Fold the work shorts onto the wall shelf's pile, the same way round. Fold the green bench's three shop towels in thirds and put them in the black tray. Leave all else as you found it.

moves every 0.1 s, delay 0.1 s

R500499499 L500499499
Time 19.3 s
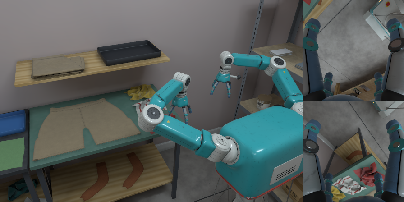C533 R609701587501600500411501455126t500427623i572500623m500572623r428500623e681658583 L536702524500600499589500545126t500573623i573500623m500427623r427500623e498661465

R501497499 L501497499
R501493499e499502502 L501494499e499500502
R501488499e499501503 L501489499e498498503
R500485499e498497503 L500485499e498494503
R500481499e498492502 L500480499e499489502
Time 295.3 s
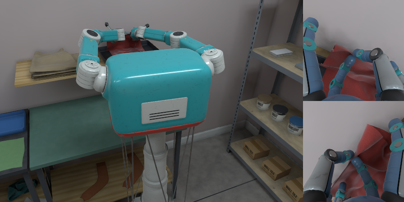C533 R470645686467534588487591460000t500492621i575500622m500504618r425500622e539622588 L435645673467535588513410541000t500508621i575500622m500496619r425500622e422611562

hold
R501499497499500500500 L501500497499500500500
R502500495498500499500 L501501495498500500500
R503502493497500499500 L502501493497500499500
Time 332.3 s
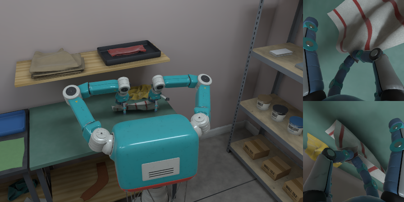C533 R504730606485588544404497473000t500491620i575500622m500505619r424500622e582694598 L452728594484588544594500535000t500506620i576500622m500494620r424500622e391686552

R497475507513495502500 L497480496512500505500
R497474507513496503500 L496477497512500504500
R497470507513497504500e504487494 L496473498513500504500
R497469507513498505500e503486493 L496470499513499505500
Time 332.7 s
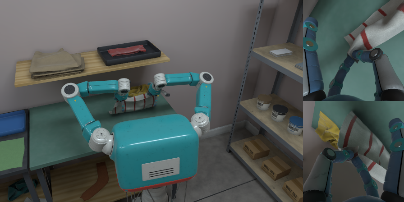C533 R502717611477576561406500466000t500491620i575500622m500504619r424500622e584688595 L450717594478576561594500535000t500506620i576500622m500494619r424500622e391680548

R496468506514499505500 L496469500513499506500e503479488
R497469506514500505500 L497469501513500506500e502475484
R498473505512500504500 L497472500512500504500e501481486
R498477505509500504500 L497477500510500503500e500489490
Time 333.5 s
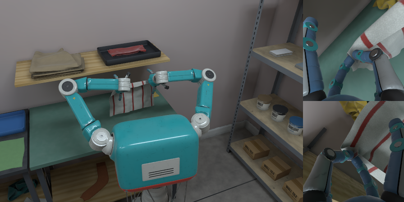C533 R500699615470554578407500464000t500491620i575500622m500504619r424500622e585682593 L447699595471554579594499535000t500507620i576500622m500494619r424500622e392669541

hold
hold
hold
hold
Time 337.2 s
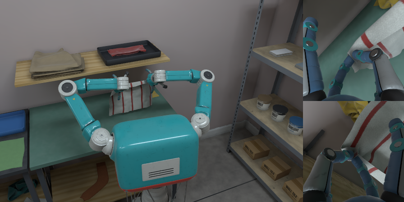C533 R497703622471557577406500465000t500491620i575500622m500505619r424500622e584684594 L445703602471557577594500535000t500506620i576500622m500494620r424500622e391672542

R502516496493500497500 L502517495492500497500
R506518486491500497500 L506519485491500497500
R508520480490500497500 L507520480490500496500
R509520478490500496500 L507520479490500496500
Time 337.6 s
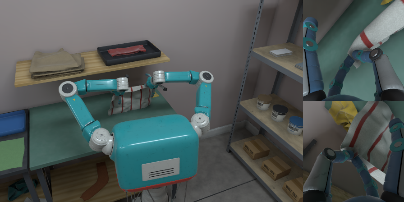C533 R499713618474569568406500465000t500491620i575500622m500505619r424500622e583688596 L446713598474569568594500535000t500506620i576500622m500494620r424500622e390676545

R508519478490500496500 L508519479490500496500
R508520478489500496500 L508520478489500496500
R508520479489500496500 L508521478489500496500e500503503
R508520479489500496500 L508521478489500496500
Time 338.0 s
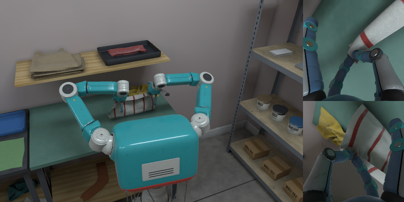C533 R502721610478579558406500465000t500491620i575500622m500505619r424500622e584690596 L449721590478579558594500535000t500506620i576500622m500494620r424500622e390678546

R508520478489500495500 L508520478489500496500
R508521478490500495500 L508520479489500496500
R508520479490500496500 L508520479490500496500
R509519479489500496500 L508520478489500496500
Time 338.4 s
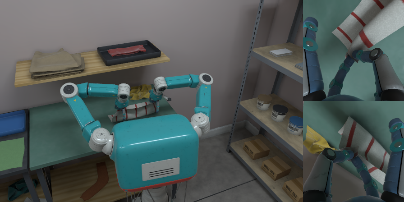C533 R506732600484589543406500465000t500491620i575500622m500505619r424500622e584693597 L453732579484589543594500535000t500506620i576500622m500494620r424500622e390681549

R509518478489500496500e501505501 L508519479489500496500
R508518479489500496500 L507518479489500496500
R508517479489500496500 L507517479489500496500
R508517479489500496500 L508517479489500496500
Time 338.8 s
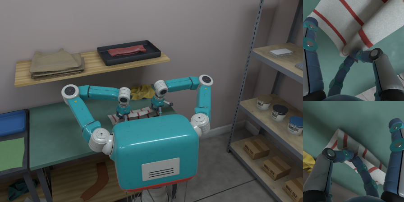C533 R509740590489596527406500465000t500491620i575500622m500505619r424500622e584696598 L457741570490596527593500536000t500506620i576500622m500494620r424500622e390685551

R508518479489500495500 L508518479489500496500
R508518478489500495500 L508518479489500495500e499510504
R508518478489500496500 L508518479489500495500
R508516480490500497500 L507516480490500496500
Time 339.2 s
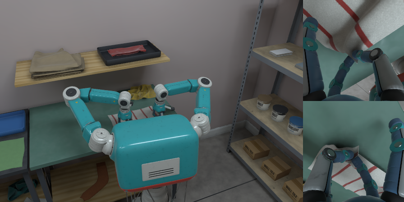C533 R512748582495599513406500465000t500491620i575500622m500505619r424500622e583700599 L460748562495599513593500536000t500506620i576500622m500494620r424500622e391689553

R507513482492500497500 L507514481492501497500
R506510484494500497500 L506510483494500498500
R506508485496500498500 L505508485496500499500
R505506488497500499500 L504506489498500499500
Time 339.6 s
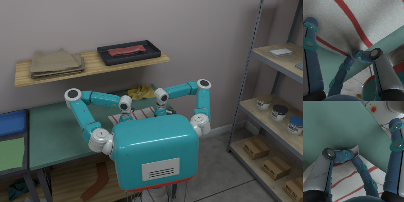C533 R515754574499600502406500465000t500491620i575500622m500505619r424500622e583704600 L463754554499600502593500535000t500506620i576500622m500494620r424500622e391694555

R503503491 L503504492498500499500
R501501495499500500500 L502501495
L501499497
hold
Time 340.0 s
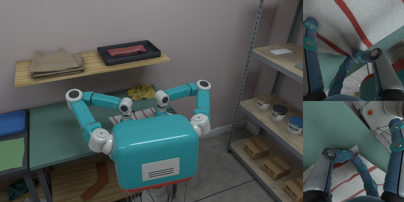C533 R516756571500600500406500465000t500491620i575500622m500505619r424500622e583706600 L464756551500600500594500535000t500506620i576500622m500494620r424500622e392695557

hold
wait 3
L500496499
Rt500509495m500485490 L500493499
R501497499t500505497i505500497m500491494r495500497 L500491499t500494496i505500497m500511493r495500497
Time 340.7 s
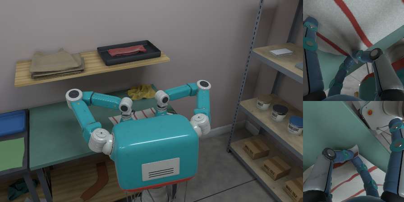C533 R516756571500600500406500465000t500491620i575500622m500505619r424500622e583706600 L464755551500600500594500535000t500506620i576500622m500494620r424500622e392694556

R501494499t500497501i513500493m500503500r488500493 L500490499t500503501i514500492m500499500r486500492
R500492499t500488503i516500491m500516503r484500490 L499489499t500512503i515500491m500487503r486500492
R500490500t500491503m500513504 L499489499t500510503m500489503r489500493
R500488500t500485502i510500493m500520503r491500493 L499490499t500516502i509500493m500482503r491500493
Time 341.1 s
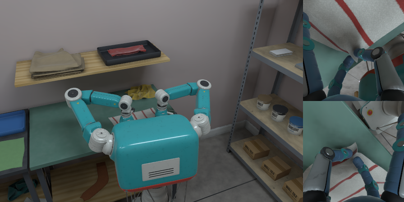C533 R516753571500600500406500465017t500483622i590500614m500514622r411500614e584704600 L463751551500600500594500535015t500515622i589500614m500487622r411500615e392692555

R499487499t500495501m500508502r494500495 L499490500t500505501i507500494m500493502r493500494
R494489498500501500500t500492500m500509500r495500496 L497493506500501500500t500508500m500491501r494500495
R487491497500503500500t500497500i503500497m500504500r498500498 L495495513500502500500t500503500m500496500
R477491495500504500500t500494500i503500497m500506500r498500499 L491495523500503500500t500506500m500494500
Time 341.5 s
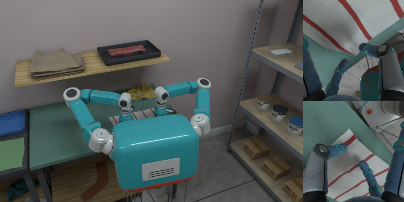C533 R515749571500600500406500466035t500475623i593500611m500524623r405500609e582702600 L462748553500600500594500534032t500523623i595500609m500477624r405500609e391691554

R469490493500505500500t500497500i503500497 L487494531500504500500t500503500m500497500
R466490492500505500500t500495500m500506500 L486494534500504500500t500505500m500494500e491505495
R466491493500505500500m500504500 L487494535501504500500t500503500m500496500e494502496
R466493493500505500500t500496500m500504500 L490494535501505500500t500505500m500495500
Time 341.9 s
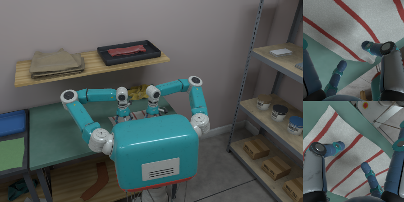C533 R501745568500600500404500473046t500470623i593500611m500530623r403500608e569699601 L457746566500600499596500529043t500528623i596500608m500472623r404500609e387694552

R465496492500504500500t500497500m500503500 L493496535500505500500t500503500
R464498492500504500500 L498498536500504500500t500503500m500496500
R465499492501504501500t500498500m500502500 L502499537501504500500t500503500
R465500492501504501500 L503500537501505500500m500497500
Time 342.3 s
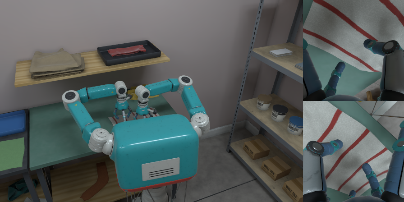C533 R484744565501600500402500480053t500467623i593500611m500533623r404500609e549697598 L455746585501600499598500522052t500533623i596500608m500467623r404500609e390696555

R466499493500503501500m500502500 L504500535501505500500t500502500
R473499494500502500500t500499500m500501500e475497490 L503500528501503500500
R482499495500502500500e486495493 L502499518501502500500
R491499497e492498496 L501499509
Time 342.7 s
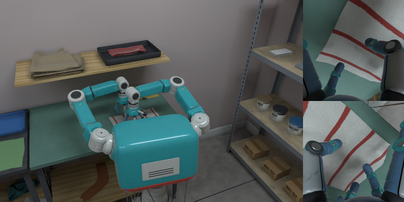C533 R472745563501600500401501484055t500465623i593500611m500534623r404500609e538695594 L456746597501600500599499516056t500534623i596500608m500466624r404500609e395698559

hold
hold
hold
hold
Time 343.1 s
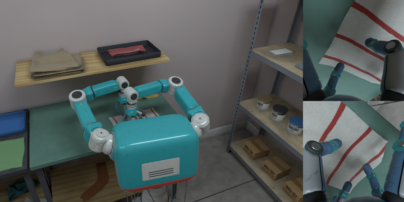C533 R471745562500600500401500484056t500465623i593500611m500534623r404500609e537695593 L456746598501600500599499516056t500535623i596500608m500466624r404500609e396698559

L501498499
hold
hold
L501498499
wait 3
R500507499 L501507500
R500517498 L501516500
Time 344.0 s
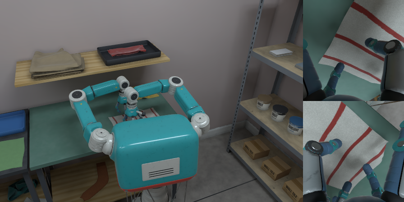C533 R471745562500600500401500484056t500465623i593500611m500534623r404500609e538696594 L457746598501600500599499516056t500535623i596500608m500466624r404500609e396699560

R501521498 L501520500
R501520498 L502520500
R501520498 L503520500
R501519498 L502518501
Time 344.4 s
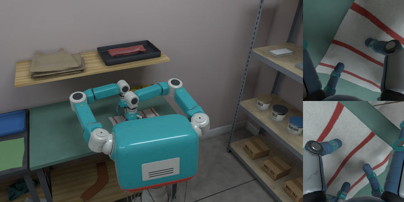C533 R472754562500600500401500484056t500465623i593500611m500534623r404500609e537701595 L457756598501600500599499516056t500535623i596500608m500466624r404500609e396704561

R500511498 L501510500
R500503499
hold
L500502499
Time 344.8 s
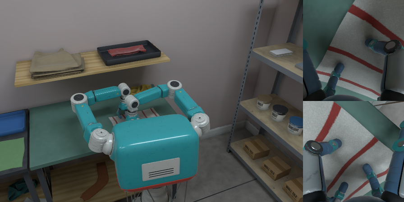C533 R472758562500600500401500484055t500465623i593500611m500534623r404500609e537703595 L458759598500600500599500516056t500535623i596500608m500466623r404500609e396705561

Rt500502500m500499500 Lt500499500
Rt500506499i502500498m500491498r501500501 Lt500493498i499500501m500509498r501500501
Rt500513497i499500500m500482495r503500503 Lt500487496i496500504m500517495r505500504
Rt500518494i497500502m500475491r506500505 Lt500483494i495500504m500523492
Rt500513496i496500503m500482494r507500505 Lt500489497i495500504m500515496r505500504
Rt500505500i496500503m500493499r506500505 L500499500500500500500t500496500i495500504m500505500r505500504
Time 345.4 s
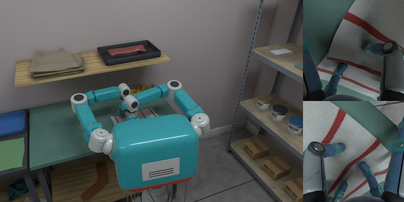C533 R472759562501600500401500484023t500479619i589500615m500516617r407500612e537703595 L458760598500600500599500516025t500521619i593500612m500482618r408500612e396705561

Rm500502503r505500504 Lt500512505i505500496m500484506r496500496
Rt500498503m500506505r506500504 L500498499t500514505m500482506
Rr505500503 Lt500512504m500487504r494500495
Rt500495503i504500497m500507503r501500500 Lt500509502m500491502
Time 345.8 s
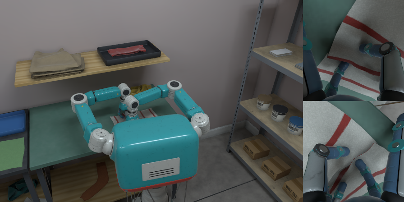C533 R472759562500600500401500484020t500482620i585500618m500515619r414500617e537703595 L458759598501600500599499516040t500527622i595500610m500474622r406500610e396705561

Rt500492502i507500495m500511503r492500494 Lt500507501m500493502
Rt500488503i511500491m500515503r490500492 Lt500506501
Rt500488503m500514503r490500492 Lm500494502
Rt500488503m500513503 Lm500493502
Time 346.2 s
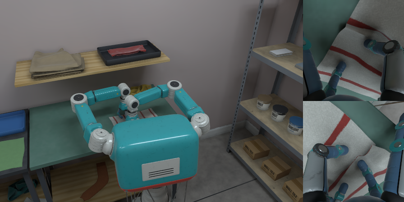C533 R472758562500600500401500484029t500478621i589500614m500521621r410500614e537703595 L458759598501600500599499516048t500533623i596500609m500471622r404500608e396705561

Rt500490502i506500495m500511502 Lt500498500m500501501r501500501
Rt500491502i503500497m500510502 Lt500493498i498500502m500507498r504500503
Rt500496501i503500497m500504501 Lt500489497i495500504m500513496r505500504
Rt500505499i501500499m500492498r501500501 Lt500484494i493500505m500521492r505500504
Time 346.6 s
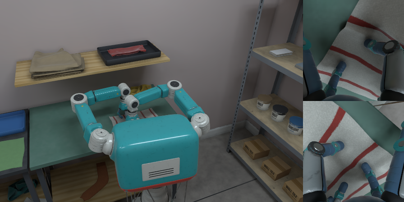C533 R472758562500600500401500484047t500470622i594500610m500530623r405500609e537703595 L458759598500600500599500516046t500531623i596500609m500472622r405500609e396705561

Rt500512496i499500501m500482494r503500502 Li494500505r505500504
Rt500517494i497500503m500475490r505500504 Lt500494499i495500504m500508498r505500504
Ri495500504m500481492r505500504 Lt500500502i494500504m500499502r506500504
R500499499t500506499i494500504m500493498r505500504 Lt500503504m500494505r506500504
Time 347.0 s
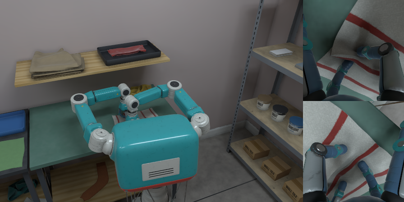C533 R472759562500600500401500484016t500483618i591500613m500512616r408500611e537703595 L458760598500600500599500516013t500516618i589500615m500491616r411500614e396705561

Rt500499503i495500504m500503504r505500504 Lr506500504
Rt500497503i498500501m500506505r503500502 Lt500503502i501500500m500495503r502500502
Rt500494503i504500497m500510505r498500499 Lt500505502i506500496m500493503r496500497
Rt500490503i507500495m500514505r493500495 Lt500508502i510500493m500489503r490500493
